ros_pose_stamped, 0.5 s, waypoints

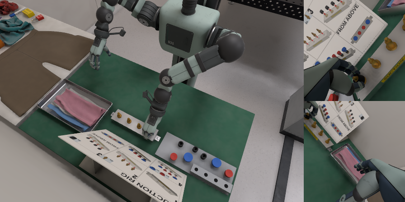R 430 -247 176, -1 0 -100, 100 1 -1, 81, tips 12 -11 103, 18 88 105, 4 90 105, -11 90 102. L 578 97 47, -1 3 -100, -100 -2 1, 15, tips 13 -24 104, 20 -53 105, 5 -50 105, -8 -36 47. Base. Camera 832 267 802, -45 -27 -85, -51 86 -1
right_pose: {position: {x: 0.4300, y: -0.2474, z: 0.1760}, orientation: {x: -0.703, y: -0.711, z: 0.002, w: 0.005}}
right_gripper: {position: 0.0806}
right_thumb: {thumb_x: 0.0122, thumb_y: -0.0106, thumb_z: 0.1029}
right_index: {index_x: 0.0178, index_y: 0.0881, index_z: 0.1046}
right_middle: {middle_x: 0.0036, middle_y: 0.0897, middle_z: 0.1052}
right_ring: {ring_x: -0.0107, ring_y: 0.0902, ring_z: 0.1022}
left_pose: {position: {x: 0.5781, y: 0.0970, z: 0.0465}, orientation: {x: -0.714, y: 0.700, z: 0.012, w: 0.007}}
left_gripper: {position: 0.0146}
left_thumb: {thumb_x: 0.0129, thumb_y: -0.0243, thumb_z: 0.1044}
left_index: {index_x: 0.0197, index_y: -0.0528, index_z: 0.1049}
left_middle: {middle_x: 0.0045, middle_y: -0.0502, middle_z: 0.1046}
left_ring: {ring_x: -0.0081, ring_y: -0.0359, ring_z: 0.0471}
base: {forward: 0.0000, left: 0.0000, turn_left: 0.000}

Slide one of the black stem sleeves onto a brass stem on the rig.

right_pose: {position: {x: 0.4302, y: -0.2475, z: 0.1759}, orientation: {x: -0.703, y: -0.711, z: 0.002, w: 0.005}}
right_thumb: {thumb_x: 0.0122, thumb_y: -0.0107, thumb_z: 0.1029}
right_index: {index_x: 0.0179, index_y: 0.0894, index_z: 0.1038}
right_middle: {middle_x: 0.0038, middle_y: 0.0893, middle_z: 0.1049}
right_ring: {ring_x: -0.0106, ring_y: 0.0901, ring_z: 0.1023}
left_pose: {position: {x: 0.5775, y: 0.0970, z: 0.0449}, orientation: {x: -0.713, y: 0.701, z: 0.013, w: 0.006}}
left_gripper: {position: 0.0214}
left_thumb: {thumb_x: 0.0129, thumb_y: -0.0206, thumb_z: 0.1047}
left_index: {index_x: 0.0198, index_y: -0.0574, index_z: 0.1052}
left_middle: {middle_x: 0.0045, middle_y: -0.0549, middle_z: 0.1050}
left_ring: {ring_x: -0.0081, ring_y: -0.0360, ring_z: 0.0470}
base: {forward: -0.0001, left: -0.0003, turn_left: 0.000}
